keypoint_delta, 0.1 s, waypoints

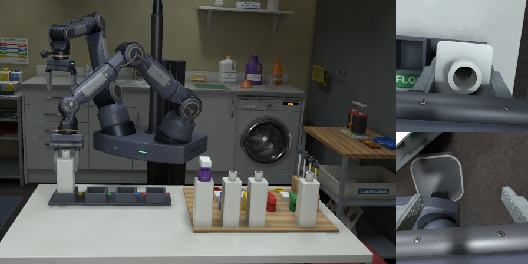R -553 279 1951, 0 100 0, -91 0 41, 110. L -440 513 1598, 4 94 -35, -99 0 -10, 56. Base. Camera 635, 1 22 98, 100 -5 0

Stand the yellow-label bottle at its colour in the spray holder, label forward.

R500500500500500500500500500 L500500499484499500514501504 B500500500
